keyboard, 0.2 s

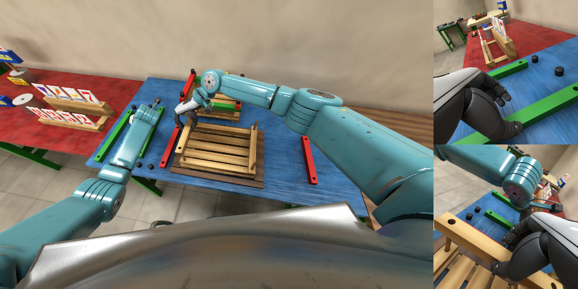R -121 464 370, -5 97 -22, -98 -1 19, 21, tips 16 27 124, 22 63 125, 4 64 125. L -337 550 457, 5 91 41, 99 0 -13, 40, tips 15 -19 124, 21 -75 125, 4 -75 125. Base. Camera 609, 0 85 53, 100 0 0

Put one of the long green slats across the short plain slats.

R> f3 x14 L> x1
